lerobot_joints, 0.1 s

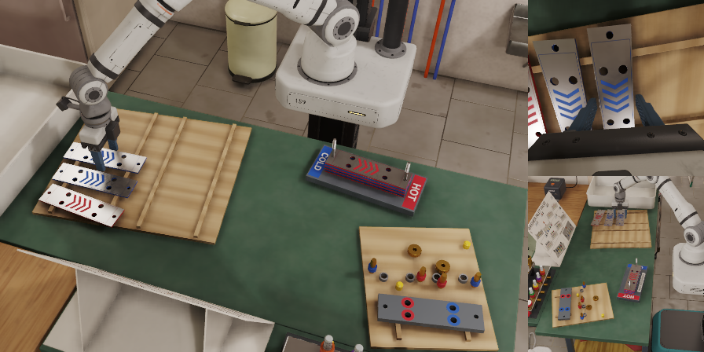R joints 43 50 79 0 51 44, 531 -437 28, 0 0 -100, -100 -5 0, 63. Torso joints 536. Base. Camera 1456 284 1156, -64 -22 -74, -32 95 0
{"j1.pos": 42.9, "j2.pos": 49.9, "j3.pos": 79.1, "j4.pos": 0.1, "j5.pos": 51.0, "j6.pos": 44.4, "grip.pos": 57, "t1.pos": 536.3, "forward.pos": 0.0, "left.pos": 0.0, "turn_left.pos": 0.0}

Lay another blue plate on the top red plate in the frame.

{"j1.pos": 43.1, "j2.pos": 49.8, "j3.pos": 79.4, "j4.pos": 0.7, "j5.pos": 50.6, "j6.pos": 43.8, "grip.pos": 36, "t1.pos": 536.3, "forward.pos": -0.1, "left.pos": 0.0, "turn_left.pos": 0.0}
